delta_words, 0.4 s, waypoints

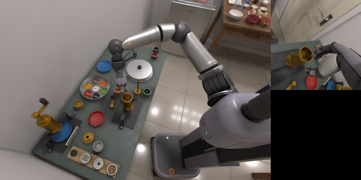R -45 559 366, 0 100 1, 16 1 -99, 30, tips 13 17 104, 20 59 106, 5 60 105, -8 34 56. Base. Camera 1652, 2 84 54, 100 -3 0

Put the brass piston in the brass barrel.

R left 9 up 1 away 31 tipnear 1 ccw 52 close 10t500504500i500499499m500497500r499500500 B500500500
